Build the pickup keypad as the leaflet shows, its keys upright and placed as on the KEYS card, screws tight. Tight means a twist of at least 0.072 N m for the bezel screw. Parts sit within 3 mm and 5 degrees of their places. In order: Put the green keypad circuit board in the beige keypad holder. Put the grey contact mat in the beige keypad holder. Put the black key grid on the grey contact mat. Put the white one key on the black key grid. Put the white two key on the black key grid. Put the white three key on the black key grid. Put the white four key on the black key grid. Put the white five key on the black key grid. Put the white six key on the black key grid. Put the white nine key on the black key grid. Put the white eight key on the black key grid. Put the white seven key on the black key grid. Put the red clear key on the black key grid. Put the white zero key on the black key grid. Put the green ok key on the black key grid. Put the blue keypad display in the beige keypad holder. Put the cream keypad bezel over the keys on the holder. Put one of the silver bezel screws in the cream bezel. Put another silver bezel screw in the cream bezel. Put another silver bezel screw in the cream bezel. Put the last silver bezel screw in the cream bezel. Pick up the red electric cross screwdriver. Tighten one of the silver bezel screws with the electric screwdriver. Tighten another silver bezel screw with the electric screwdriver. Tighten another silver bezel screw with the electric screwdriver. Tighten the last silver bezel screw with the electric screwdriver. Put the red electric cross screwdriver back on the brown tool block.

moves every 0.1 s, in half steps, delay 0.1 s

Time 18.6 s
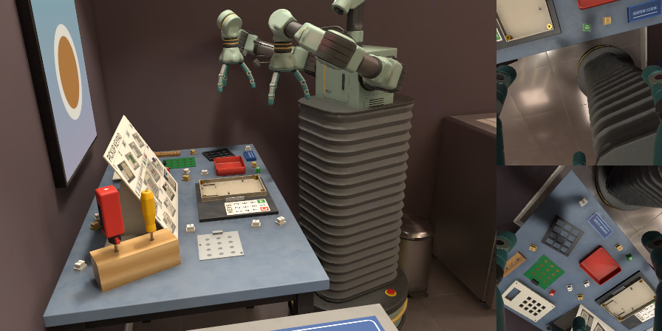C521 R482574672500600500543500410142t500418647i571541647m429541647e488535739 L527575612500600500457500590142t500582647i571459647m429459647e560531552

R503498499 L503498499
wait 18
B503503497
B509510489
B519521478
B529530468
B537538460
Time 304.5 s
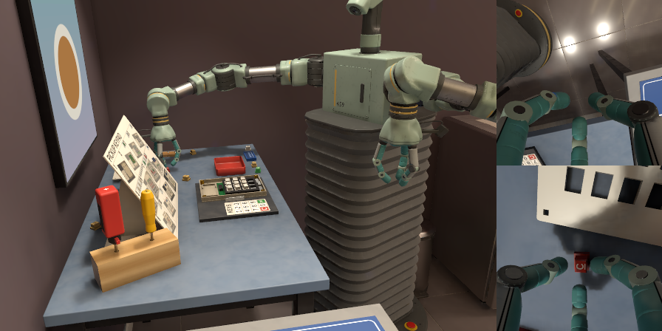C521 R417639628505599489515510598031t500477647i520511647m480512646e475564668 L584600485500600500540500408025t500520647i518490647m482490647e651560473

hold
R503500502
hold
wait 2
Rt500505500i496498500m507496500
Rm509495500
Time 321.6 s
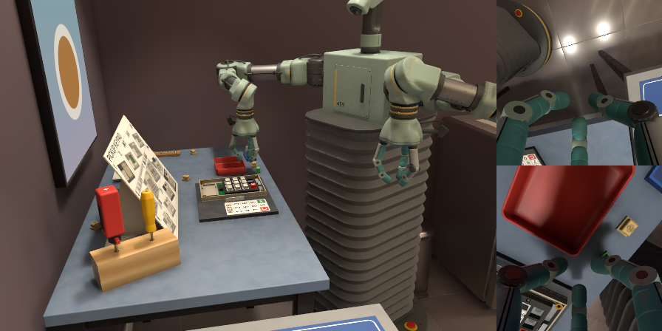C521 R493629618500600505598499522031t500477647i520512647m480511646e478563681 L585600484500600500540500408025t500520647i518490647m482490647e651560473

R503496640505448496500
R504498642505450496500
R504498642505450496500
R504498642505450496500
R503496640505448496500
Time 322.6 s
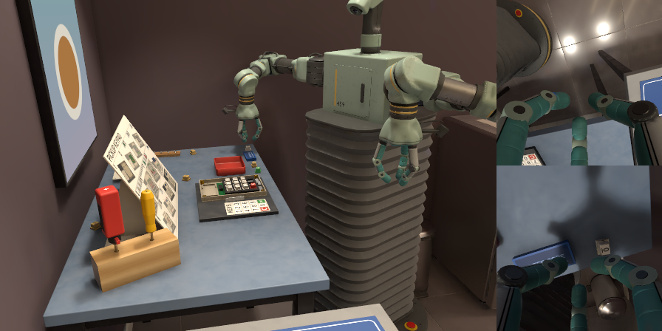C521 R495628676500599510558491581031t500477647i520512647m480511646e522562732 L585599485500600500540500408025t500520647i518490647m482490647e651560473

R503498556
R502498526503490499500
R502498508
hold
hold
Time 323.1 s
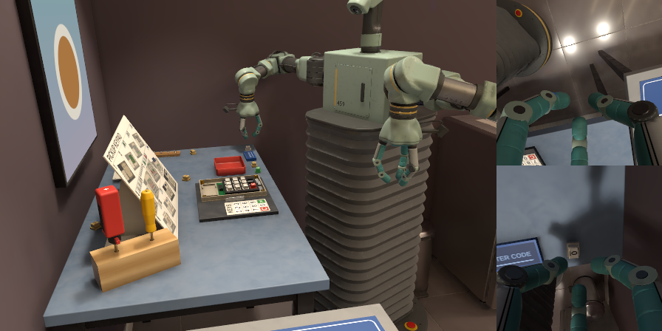C521 R495628686500599512548489587031t500477647i520512647m480511646e533562737 L584600485500600500540500408025t500520647i518490647m482490647e651560473

hold
hold
hold
R501498498
hold
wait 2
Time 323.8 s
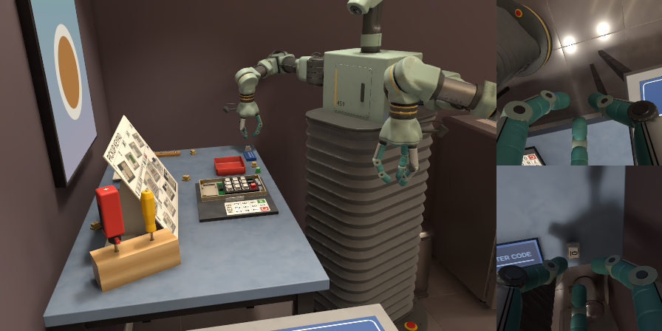C521 R495628686500599512548489587031t500477647i520512647m480511646e533561737 L584600485500600500540500408025t500520647i518490647m482490647e651560473

hold
R503514499
R503530499500498500500
R503550499
R500558500
R502554501
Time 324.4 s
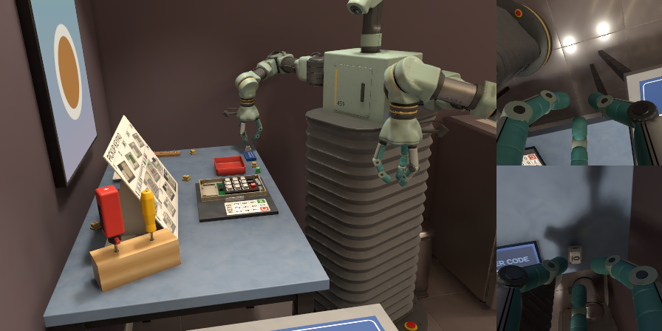C521 R495634685500599513547489588031t500477647i520512647m480511646e532562737 L585600485500600500540500408025t500520647i518490647m482490647e651560473

R502542501
R502524501
R503510499
hold
hold
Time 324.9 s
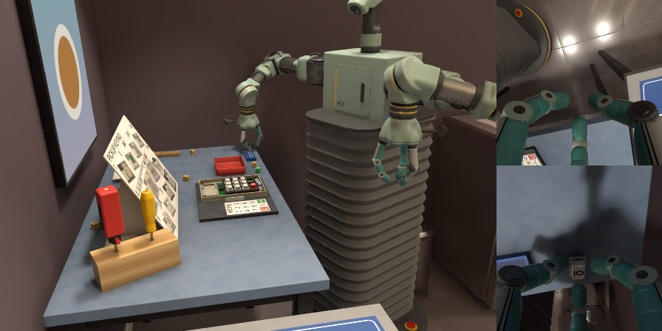C521 R495641685500599512547489588031t500477647i520512647m480511646e530562736 L584599485500600500540500408025t500520647i518490647m482490647e651560473

hold
R502498501t500505500i496498500m503498500
Rt500506500i495497500m509495500
Rt500506500m504498500
Rt500506500i495497500m505498500
Rt500502499i498499499m502499499
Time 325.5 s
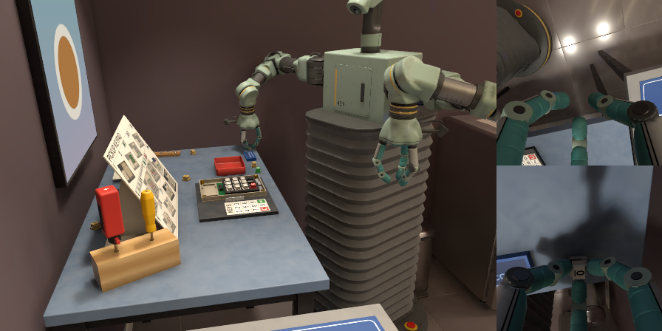C521 R495641685500599512547489588018t500483647i515509647m485509647e530562736 L584600485500600500540500408025t500520647i518490647m482490647e651560473

Rt500505497i493496496m508496496
Rt500510495i486491492m514492493
Rt500515493i482489489m517490490
Rt500512494i486491492m512493493
Rt500509495i490492494m507496496
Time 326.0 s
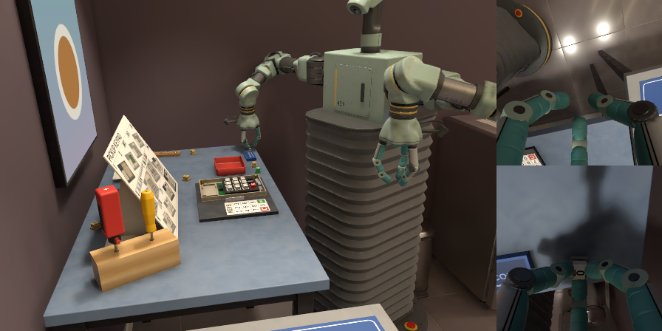C521 R495641685500599512547489588010t500486646i512508645m491505644e530562736 L584600485500600500540500408025t500520647i518490647m482490647e651560473

hold
Rt500509496i490491494
Ri491491494
hold
R502494501
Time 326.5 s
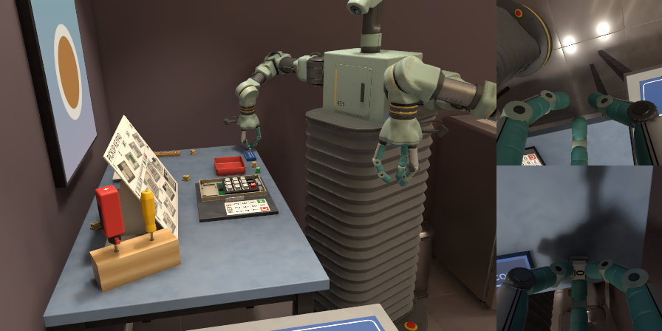C521 R495641685500599512547489588011t500485646i512508645m491505644e530562736 L584600485500600500540500408025t500520647i518490647m482490647e651560473

R502478501e508508503
R501460496500496500500e505504503
R494454469497486501500
R490460440494472501500t500510495i491490494
R483470405493458500500
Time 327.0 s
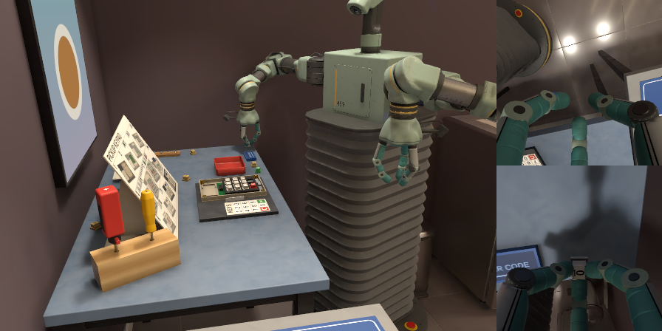C521 R495636683499599512543490590011t500485646i512508645m491505644e531562736 L585599485500600500540500408025t500520647i518490647m482490647e651560473

R478480383492448502500
R476484369492442502500
R478488366492440504500
R482488364492438504500
R488488363492438504500
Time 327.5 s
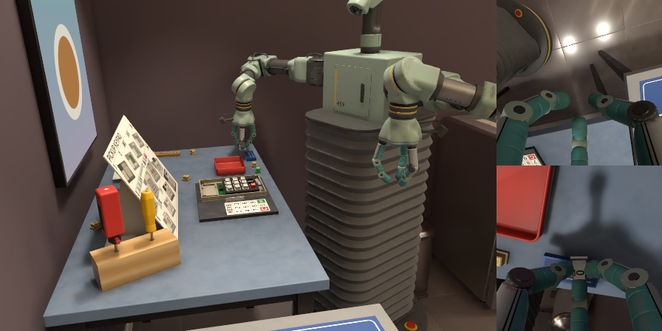C521 R489632658495600505507495600011t500485646i513508645m491505644e510562725 L584600485500600500540500408025t500520647i518490647m482490647e651560473

R493486362492438504500e396488390
R499486364494438505500i492489494m506495496
R504486364494438508500
R508488365494438508500
R515488365495438511500
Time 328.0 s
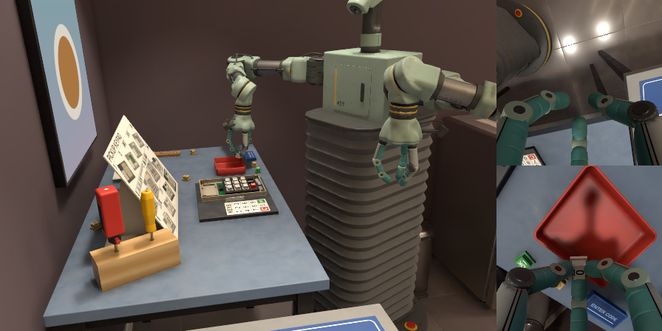C521 R487630629490599498462498593011t500485646i513507645m491505644e489560702 L584600485500600500540500408025t500520647i518490647m482490647e651560473

R523486365495438511500
R530486365496440512500
R534486366496440512500t500511494m505496497e461482352
R536488367496440512500
R538488371497440515500
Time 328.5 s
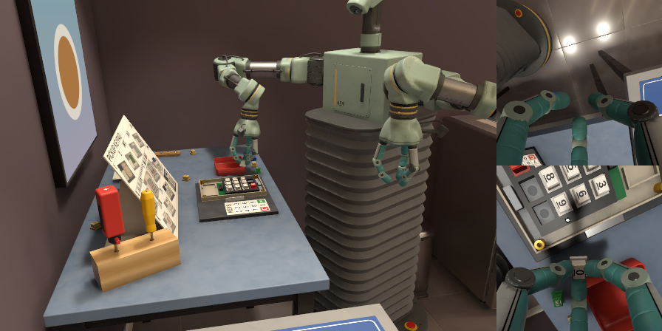C521 R492628600485598490427495568011t500485646i513507645m491505644e476558673 L585600484500600500540500408025t500520647i518490647m482490647e651560473

R535494383498446513500
R530500399498454513500
R521516434499470509500
R511530466499484504500
R504528491
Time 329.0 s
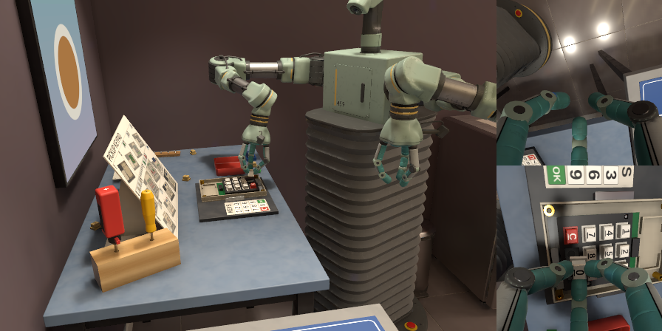C521 R497628578480597484409488540011t500485646i513507645m491505644e474555647 L585600484500600500540500408025t500520647i518490647m482490647e651560473

hold
Rt501512495m504496498
hold
hold
hold
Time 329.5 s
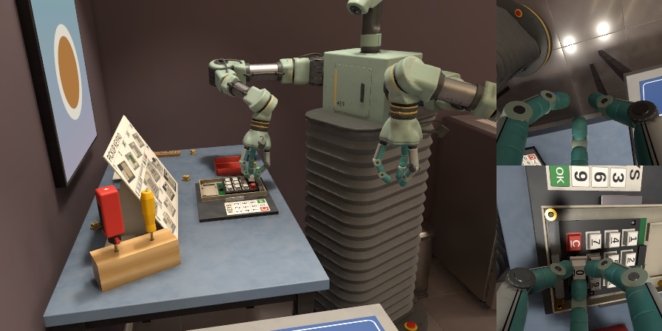C521 R497631577481597483409488539011t500485646i513507646m491505645e474557645 L585600484500600500540500408025t500520647i518490647m482490647e651560473

hold
R501498506
hold
Rt501512494i491489494
hold
hold
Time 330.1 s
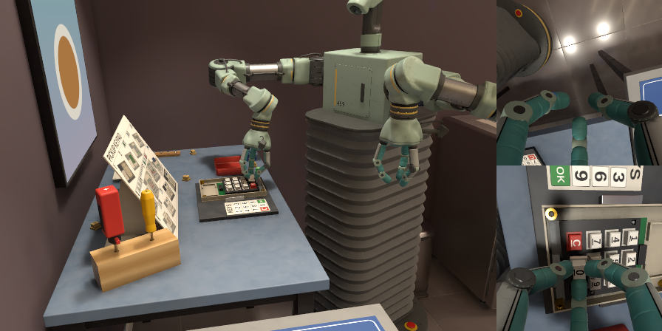C521 R498631578481597483409488539011t500485646i513507646m491505645e474557646 L585600484500600500540500408025t500520647i518490647m482490647e651560473

R497504505495498494500
R495510507489498488500
R496514509
R498512506494500491500
R501508506
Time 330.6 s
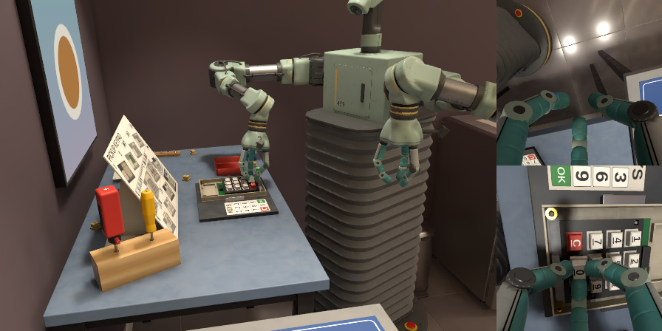C521 R497633578485597479408494538011t500485646i513507646m491505645e473560651 L585600484500600500540500408025t500520647i518490647m482490647e651560473

R503506502m503496498
R502504504
R503502507502500501500t501513493
R503500507503500502500
R504498508506500502500
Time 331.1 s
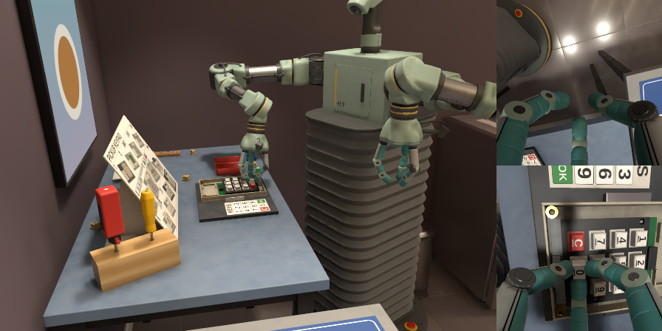C521 R497635578487597479408496538011t500485646i513507646m491505645e473562651 L585600484500600500540500408025t500520647i518490647m482490647e651560473

R505498503507500500500
R504500501510500500500
R503500499512500496500
R498500499513500495500
R498498499512500494500t501513493i488488492m505495497
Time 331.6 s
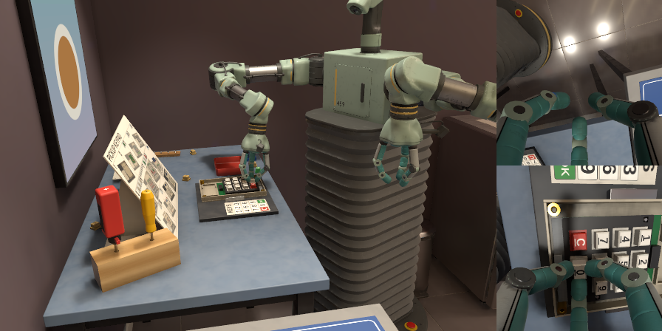C521 R498635579487598485408494538011t500485646i513507646m491505645e473560648 L585600484500600500540500408025t500520647i518490647m482490647e651560473

R498498499509500494500t501514492i488487491m506494496
Rt501514492
Rt501512494i490489493m503496498
Rt501511494
R499498502t501512494
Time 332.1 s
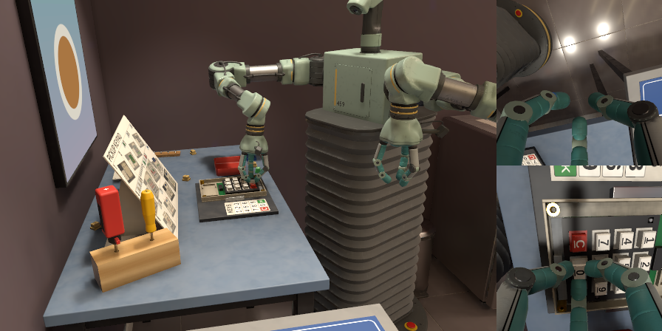C521 R497635578491599491408495538011t500485646i513507646m491505645e474560645 L585600484500600500540500408025t500520647i518490647m482490647e651560473

Rt501512494
hold
R501498503
hold
hold
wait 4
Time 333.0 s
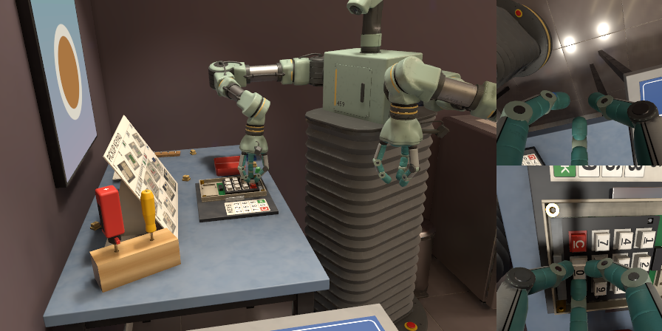C521 R497635578491599491408495538011t500485646i513507646m491505645e474559645 L585600484500600500540500408025t500520647i518490647m482490647e651560473

hold
hold
Rt501510495i492492495m503497498
Rt500504498i497496498m501499499
Rt500499500i501500500m499500500
Rt500498500i502501500m498501500
Rt500498500i503502500m497502500
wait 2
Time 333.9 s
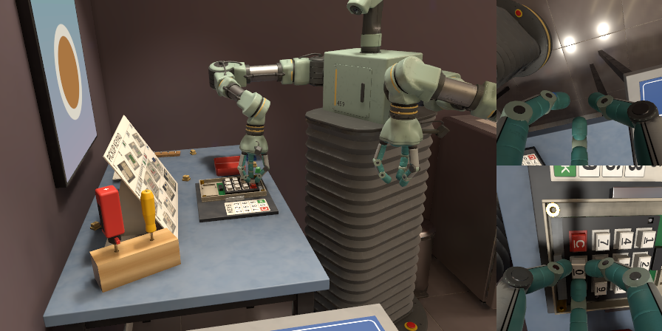C521 R497635578491599491408495538015t500482646i514508645m489506645e474559645 L585600484500600500540500408025t500520647i518490647m482490647e651560473

Ri502501501
Ri503501501
R501498503i503502501
hold
R502494504
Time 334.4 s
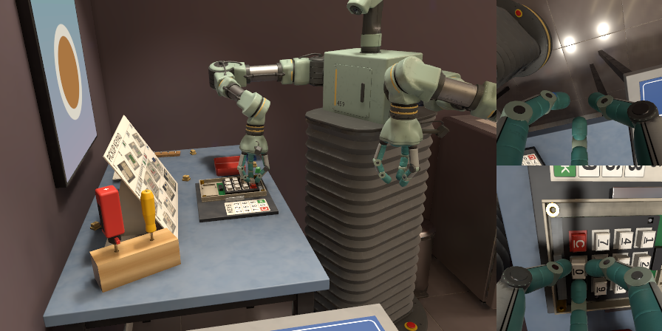C521 R497635578491599491408495538017t500482646i515508645m487507645e474559645 L585600484500600500540500408025t500520647i518490647m482490647e651560473

R501490503i503502502
R501478503
R499466504501498498500i500500501
R502460521502488497500i499499500m498501501
R505464545503476495500t500499500i499500499m497502501
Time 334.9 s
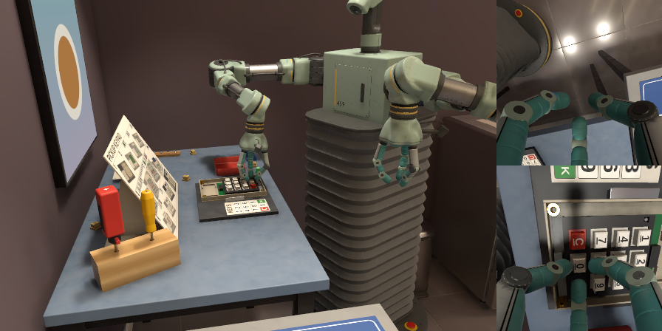C521 R497632578491599491407495538020t500482646i518510647m487507645e474558646 L585600484500600500540500408025t500520647i518490647m482490647e651560473

R510476577506460492500m496503501
R513488604507446490500i500501500m497502501
R515494620508438488500t500499501
R516498625507434486500
R516500625506434485500t500499500
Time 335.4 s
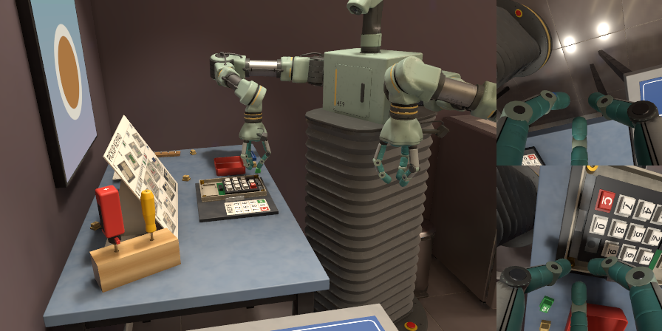C521 R500628593498600493400499510023t500481646i517510646m483509646e474553661 L585600484500600500540500408025t500520647i518490647m482490647e651560473

R516500621506434485500
R515500605502442487500
R514498582501454488500
R508498552500472493500
R505498525
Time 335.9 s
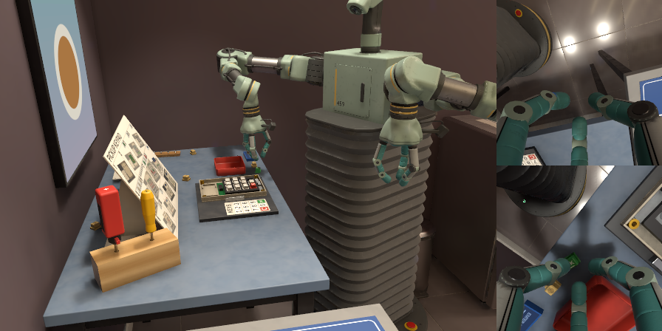C521 R503628617511599497406509467024t500480646i517510646m483509646e480552684 L585600485500600500540500408025t500520647i518490647m482490647e651560473

hold
hold
hold
hold
R501514503t500497500i503502500m497502500
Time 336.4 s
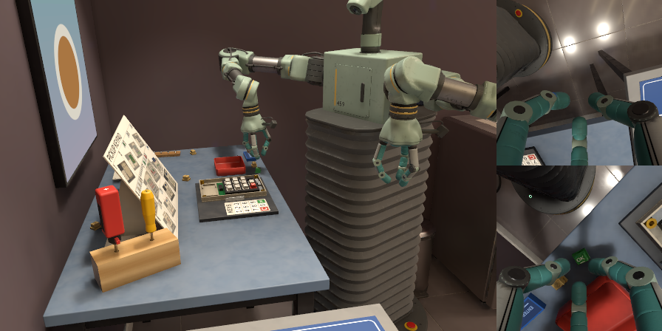C521 R504628619512599498408511461024t500480646i517510646m483509646e481552687 L584600484500600500540500408025t500520647i518490647m482490647e651560473

R499532502
R499552502
R500560500500502500500
R500556500
R502544501
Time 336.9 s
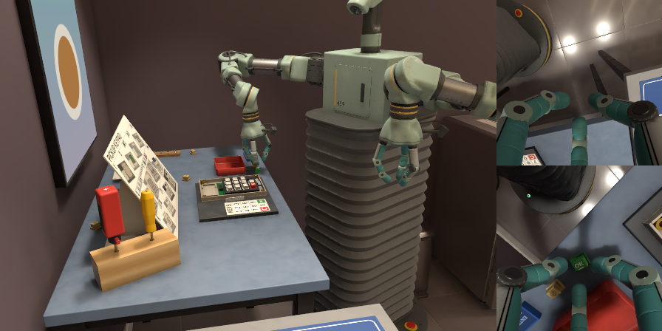C521 R503635619512599498408511462030t500477646i520512647m480511646e480556686 L585600485500600500540500408025t500520647i518490647m482490647e651560473

R502524501
hold
hold
hold
Rt500504500i497498500m503498500
Rt500510500i491495500m504498500
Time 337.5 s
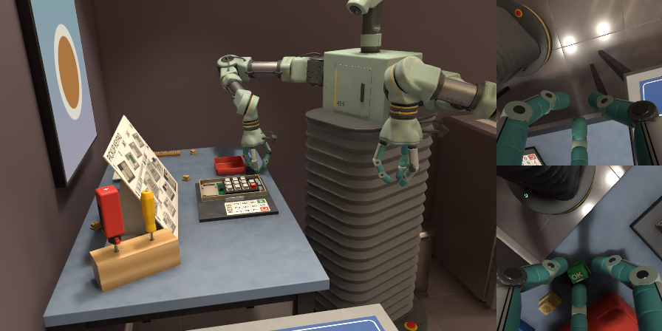C521 R503641619512599498408511462030t500477646i520512647m480511646e480559684 L585600485500600500540500408025t500520647i518490647m482490647e651560473

Rt500505500i496497500
R499498502t500505500i495497500m504498500
Rt500503500i497498500m504498500
Rm504498500
Rt500503499i496498498m504497498
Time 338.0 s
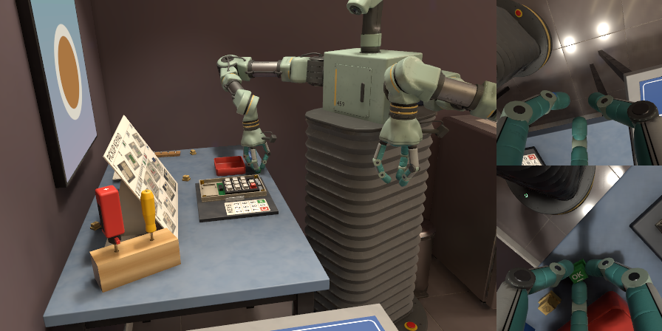C521 R503641619512599498408511462016t500485647i513508647m485509647e480559685 L585600485500600500540500408025t500520647i518490647m482490647e651560473

Rt500508496i490494494m511493494
R502500501t500509495i489494493m512492493
Ri491495495
Ri491494495m512492493
Rt500509495i490493494m514491491
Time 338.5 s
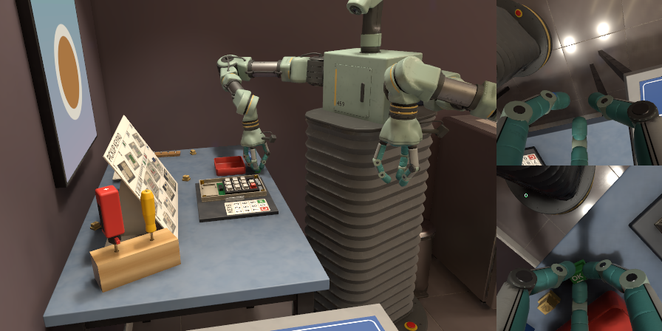C521 R503641619512599498408511462013t500486646i511507645m486509647e480559684 L585600484500600500540500408025t500520647i518490647m482490647e651560473

Rt500511495i488492493m516489490
Rt500508496i491494495m512491492
R503496502t500509496m513490492
R502478501t500511494i489493493m514489490
R500458500500506500500t500509496i492496496m511491494
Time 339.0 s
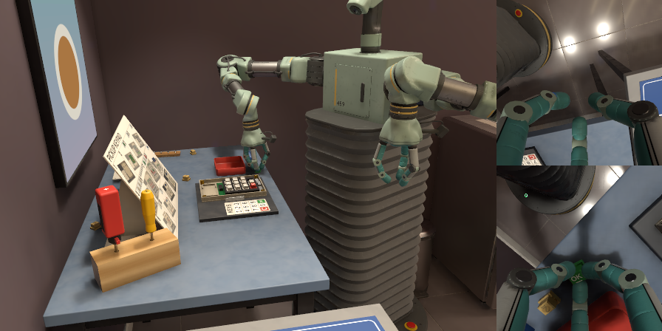C521 R503641619512599498408511462011t500486646i510506645m487509646e480559684 L585600484500600500540500408025t500520647i518490647m482490647e651560473

R498450489502530504500m510491493
R498458479504556505500
R497472466504584508500i493497496m510490493e489494470
R494480459503602507500
R495484455500612507500t500511494i492496495m512489492
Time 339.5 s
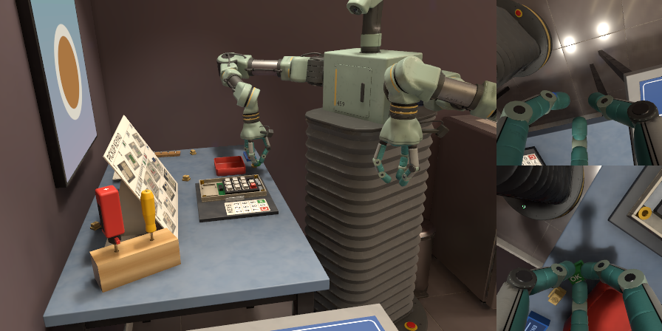C521 R503634616509600497401509487011t500486646i509505645m487508645e479556683 L585600485500600500540500408025t500520647i518490647m482490647e651560473

R493486454498616506500t500512493i490495495m514489491
R493488454497616505500t500514492i489494493m516488489
R492488455495616504500i489494494m516487489
R493486457492616504500i490494494
R495486455491616503500
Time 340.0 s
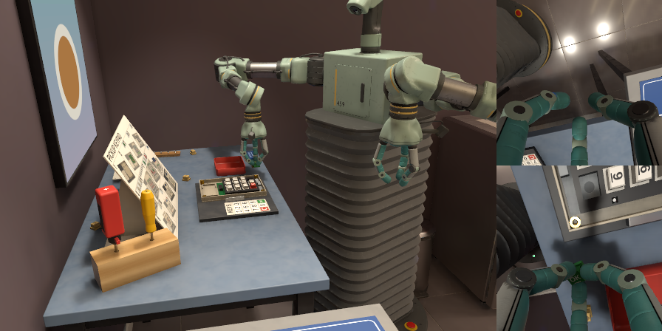C521 R501631606501600493423505563010t500487645i508505644m486508645e477559676 L585600484500600500540500408025t500520647i518490647m482490647e651560473

R495486455489616502500
R493488454486616500500
R493486454484616499500
R493488454481616499500
R493486454480616498500t499513493i491495495m517486489
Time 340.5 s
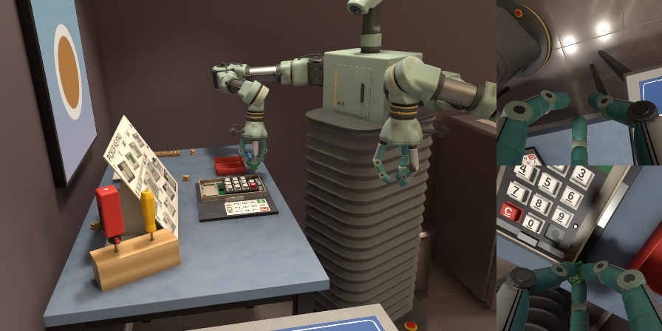C521 R498629596491599488495511599010t500487645i508505644m486508645e475565667 L585600484500600500540500408025t500520647i518490647m482490647e651560473

R493488457478614497500
R494490459479604495500
R495500465479590495500t499513493i493496496m517487488
R497516476485562497500
R498530489491536499500
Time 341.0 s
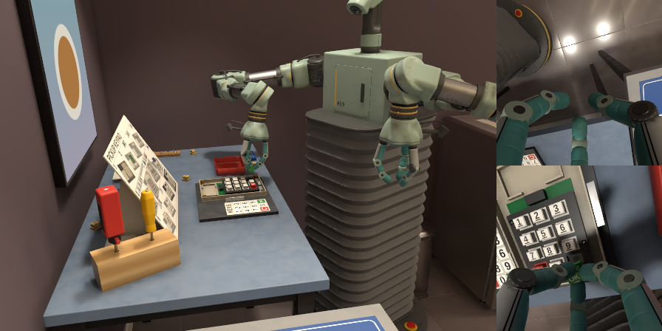C521 R497627587482597484566524572009t500487645i507505644m486506645e474571658 L585600484500600500540500408025t500520647i518490647m482490647e651560473

R499528497t499511494i496497498m515489490
Rt499509496i499499500m512491492
Rt499509495
Rt499510495i498498499m512490492
Rt499510495i498497498
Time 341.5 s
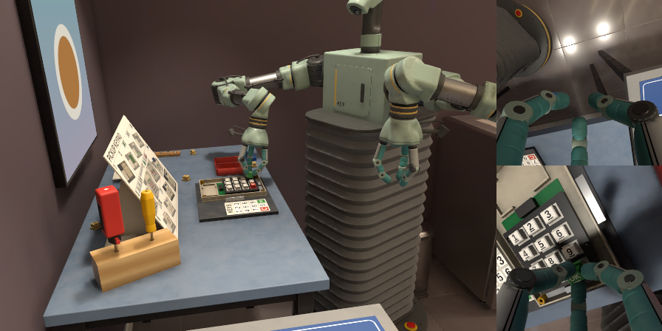C521 R496631585480597484576526559010t500487645i509506645m487507645e475576657 L585600484500600500540500408025t500520647i518490647m482490647e651560473

hold
R499502504498500496500e500500510
R500508507495500489500
R499512509495498487500
R500512507496498488500
